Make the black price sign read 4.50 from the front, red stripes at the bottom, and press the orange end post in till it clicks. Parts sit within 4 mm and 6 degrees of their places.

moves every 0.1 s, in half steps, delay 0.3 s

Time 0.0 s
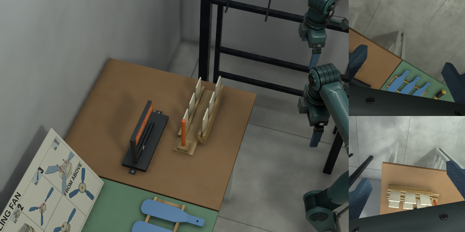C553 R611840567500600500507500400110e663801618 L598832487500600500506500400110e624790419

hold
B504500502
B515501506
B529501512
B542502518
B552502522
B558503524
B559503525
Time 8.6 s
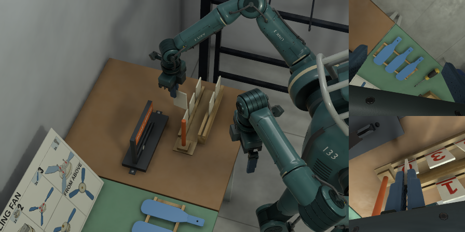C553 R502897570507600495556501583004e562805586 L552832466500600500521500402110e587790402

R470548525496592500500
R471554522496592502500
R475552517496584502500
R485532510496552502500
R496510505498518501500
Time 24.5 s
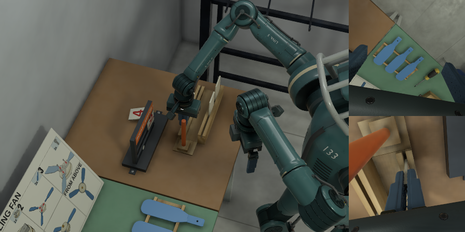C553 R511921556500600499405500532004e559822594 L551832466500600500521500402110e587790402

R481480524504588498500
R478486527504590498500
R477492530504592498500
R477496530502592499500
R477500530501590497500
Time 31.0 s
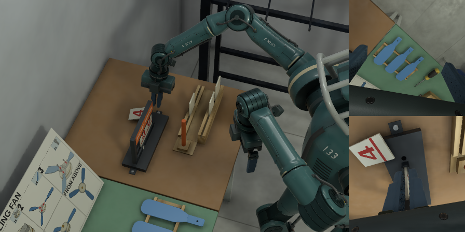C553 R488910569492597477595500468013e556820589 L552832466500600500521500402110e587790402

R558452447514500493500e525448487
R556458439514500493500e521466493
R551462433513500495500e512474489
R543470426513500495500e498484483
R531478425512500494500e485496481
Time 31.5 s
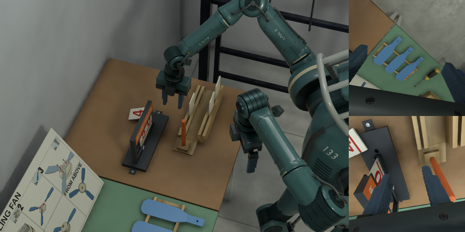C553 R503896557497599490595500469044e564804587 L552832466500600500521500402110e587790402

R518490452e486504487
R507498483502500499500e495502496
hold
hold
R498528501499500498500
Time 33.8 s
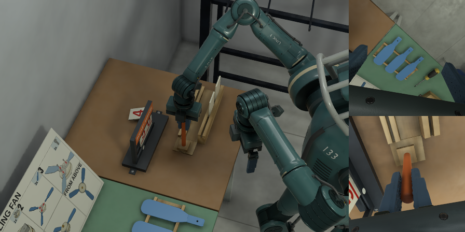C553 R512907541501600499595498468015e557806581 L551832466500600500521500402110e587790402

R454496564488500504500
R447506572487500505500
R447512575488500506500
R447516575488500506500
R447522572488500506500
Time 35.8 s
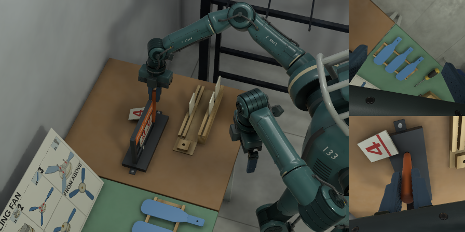C553 R485905571494598481595500468015e557822591 L552832466500600500521500402110e587790402

hold
hold
hold
R497504495504500498500
R495508491507500496500
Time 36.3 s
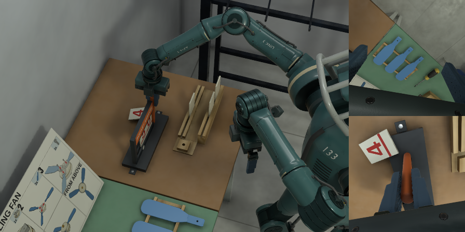C553 R484905567498600495595501468015e552819584 L551832466500600500521500402110e587790402

R496512493
R499516498
R500518500
R500522500
hold
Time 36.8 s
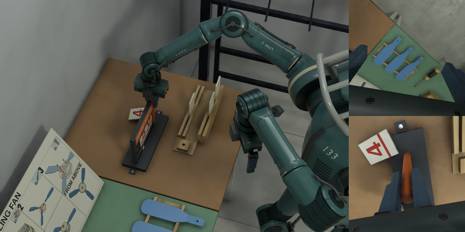C553 R483907566500600499595500468015e550820581 L551832466500600500521500402110e587790402

R500522500
hold
hold
R502514499
R502506499
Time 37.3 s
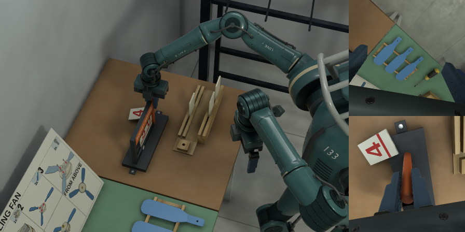C553 R483907566499600498595500468015e550820581 L552832466499600500521500402110e587790402

R502500499
R502492499
hold
hold
hold
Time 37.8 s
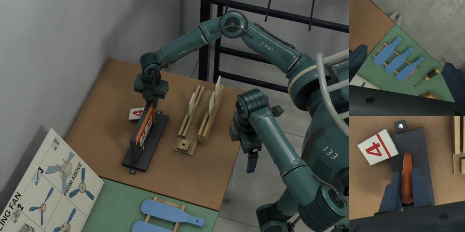C553 R483907566499600498595500468015e550820581 L551832466500600500521500402110e587790402

R501494497500500500510
R501498497500500500517
hold
hold
R499502503
R502496504500500500523
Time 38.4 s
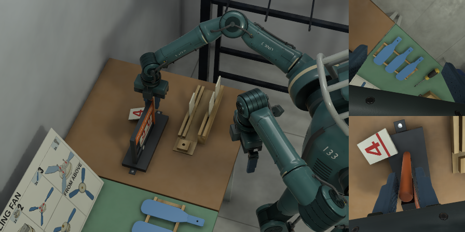C553 R483907565500600498595500468031e550820581 L552832466500600500521500402110e587790402

R508464516
R516430527500500500539
R537420524
R555426510e559458544
R564430501
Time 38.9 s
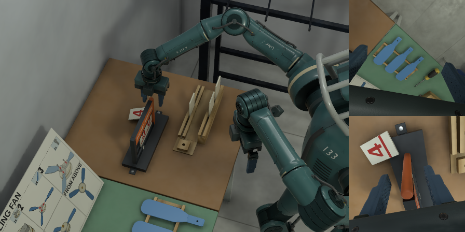C553 R484902568499600498595500468054e551818582 L551832466500600500521500402110e587790402

R563436499
R539462498
hold
hold
R498502501
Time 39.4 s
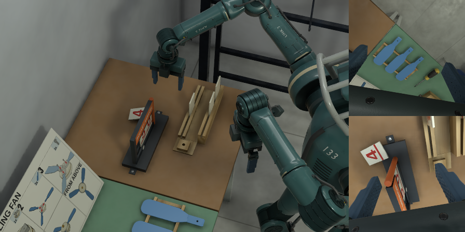C553 R499883570499600498595501469080e567807593 L552832466500600500521500402110e587790402

hold
B509502500
R500500500 B523506500
B532508500
B530508500
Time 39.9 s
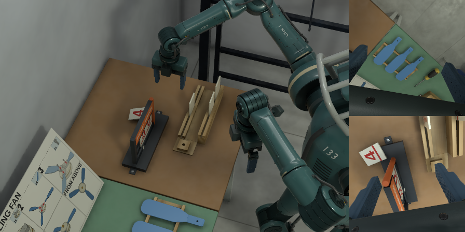C553 R499882570499600498595500468080e568806593 L552832466500600500521500402110e587790402

B518505500
hold
hold
hold
hold
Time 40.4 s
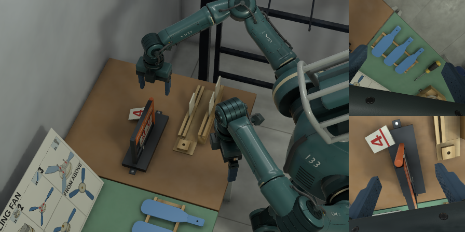C553 R486883563500600498595500468080e556806587 L539832459500600500521500402110e575790396

hold
hold
hold
R500506500 L500506500
R500518500e500518500 L500518500e500518500
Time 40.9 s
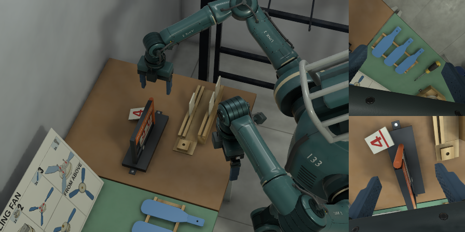C553 R488882564499600498595500468080e557806588 L540832460500600500521500402110e576790396

R500534500e500536500 L500534500e500536500
R500546500e500544500 L500544500e500544500
R500552500e497544499 L500552500e498546496
R500548500e498544501 L500548500e499544498
R500542500e500542500 L499542498e500542500
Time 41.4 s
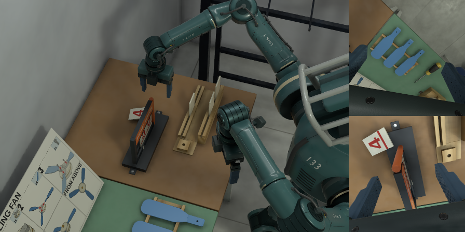C553 R488888564499600498595500468080e556810588 L540837460500600500521500402110e575794396

R500542500e500542500 L500540500e500542500
R500540500e500542500 L500540500e500542500
R500540500e500542500 L500540500e500540500
R500538500e500540500 L500538500e501540502
R500530500e502538499 L500530500e502538504
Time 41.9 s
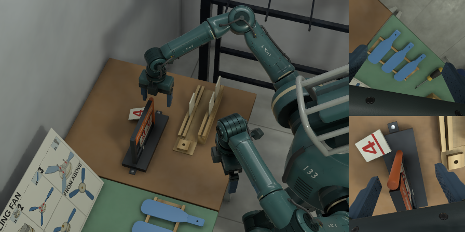C553 R488901564499600498595500468080e556822588 L540850460500600500521500402110e575806396

R500514500e502522499 L500516500e502522504
hold
hold
L500502500
hold
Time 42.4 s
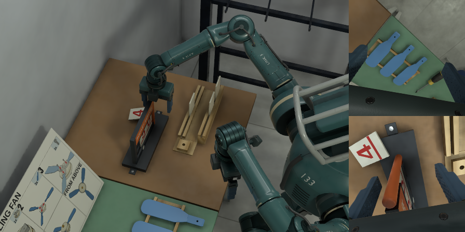C553 R488908564499600498595500468080e557832588 L540857460500600500521500402110e576816396

R498502501500500500460
R485498506502500499460 L500500500
R468494512501498497460
R474496511501498497464
R489500506
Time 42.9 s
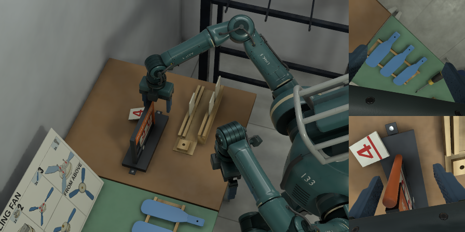C553 R487908564499600498595500468070e556832587 L540857460500600500521500402110e576815396

hold
R500500500500500500461
hold
hold
hold
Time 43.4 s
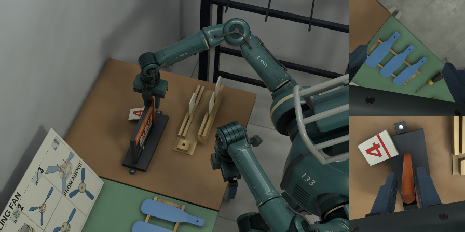C553 R483907566501600499595499469026e553832584 L540857460500600500521500402110e576815396

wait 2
R500496500
R500492500
R500486500
R500482500
R500476500
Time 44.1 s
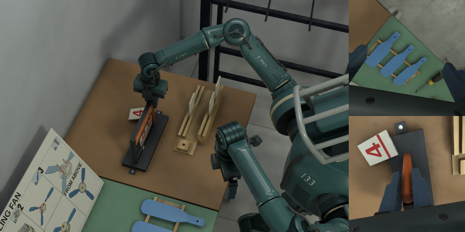C553 R483907566501600499595499469015e553832584 L540857460500600500521500402110e576815396

R500472500
R500484500
hold
hold
R502500499
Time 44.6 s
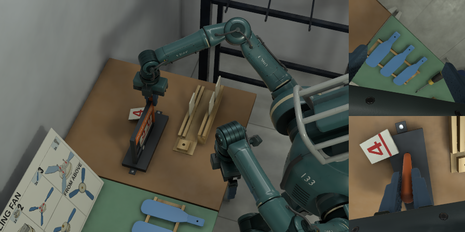C553 R483903566501600499595499469015e553831584 L540857460500600500521500402110e576815396

R502498499
R502492504
R506484508
R530476509494502501500
R555474505490502503500
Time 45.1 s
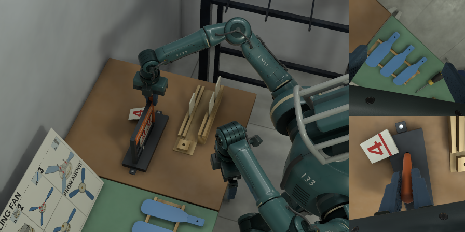C553 R483903566501600499595499469015e553831584 L540857460500600500521500402110e576815396

R566482488488500504500
R568494470488500504500e559518548
R562506454488500502500
R560516442486500503500
R555522433486500503500
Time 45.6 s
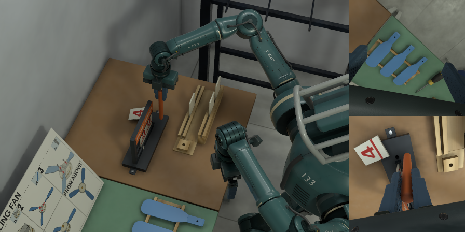C553 R493898566498600493595499469015e564830593 L540857460500600500521500402110e576815396

R546522436487498505500
R527514461
R511506486496500500500
hold
hold
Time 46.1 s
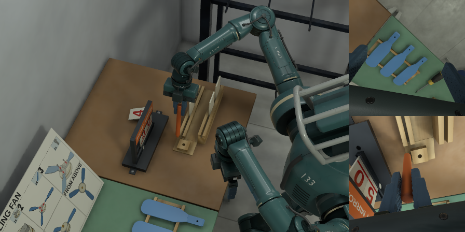C553 R508901551494598482595500469015e574836601 L540857460500600500521500402110e576816396

R513502491
R525506483498500501500
R518510486
R504510495
R500508500504500498500
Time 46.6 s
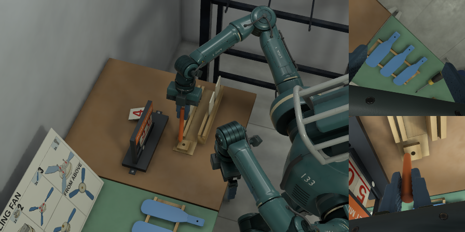C553 R511902549494598480595499469015e575837602 L540857460500600500521500402110e576816397

R499502498510500497500
R494500485520500494500
R489502474528500492500
R491504478521500493500
R495506487
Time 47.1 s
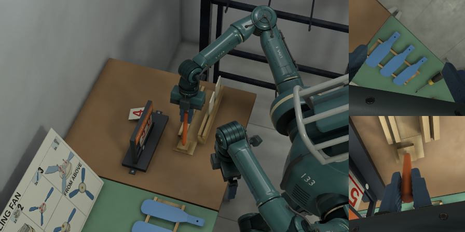C553 R513904547495598482595499469015e575835601 L540857460500600500521500402110e576816397

R499506494502500499500
R499504494503500501500
R497502495
hold
hold
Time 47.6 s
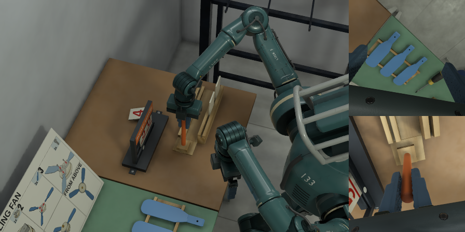C553 R512906542500600497595499469015e566825590 L540857460500600500521500402110e576816397

R500500500500500500510
R500500500500500500509
hold
hold
R500500500500500500510
